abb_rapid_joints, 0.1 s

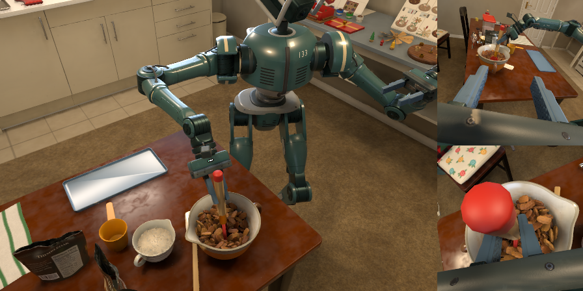R joints 99 58 -99 92 -96 46 18, 624 -281 210, 64 26 -72, 35 -94 -3, 23. L joints 40 45 10 104 -62 87 -31, 432 248 389, 25 -95 -17, -97 -25 0, 60. Torso joints 322. Base. Camera 1239 -327 922, -76 5 -65, 8 100 -1
T_ROB_R: MoveAbsJ [99.3,58.2,-98.7,91.6,-95.6,46.3,17.8], vmax, fine, tool0;
T_ROB_R: g_MoveTo 22.8;
T_ROB_L: MoveAbsJ [39.6,44.9,9.6,104.5,-62.0,87.0,-31.0], vmax, fine, tool0;
T_ROB_L: g_MoveTo 59.7;
Set_torso [322.1];
Set_base [0.0,0.0,0.0];

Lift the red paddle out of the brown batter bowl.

T_ROB_R: MoveAbsJ [99.1,57.6,-98.9,89.8,-96.8,45.9,16.5], vmax, fine, tool0;
T_ROB_R: g_MoveTo 0.4;
T_ROB_L: MoveAbsJ [39.7,44.9,9.5,104.5,-62.1,87.0,-31.0], vmax, fine, tool0;
Set_base [0.1,-0.1,0.0];
